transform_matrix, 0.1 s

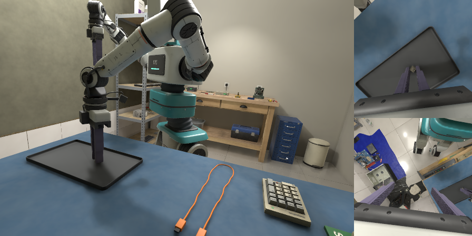R 395 -180 325, 0 0 -100, 0 100 0, 128. L 465 280 21, 0 0 -100, -16 99 0, 21. Camera 536 881 316, -51 -83 -25, -86 51 8
right matrix: -1.000 0.000 0.001 0.395 0.000 1.000 0.002 -0.180 -0.001 0.002 -1.000 0.325; gripper: 0.128
left matrix: -0.987 -0.158 0.000 0.465 -0.158 0.987 0.003 0.280 0.000 0.003 -1.000 0.021; gripper: 0.021

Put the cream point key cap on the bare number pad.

left matrix: -0.987 -0.158 0.001 0.464 -0.158 0.987 0.003 0.280 -0.001 0.003 -1.000 0.029; gripper: 0.000
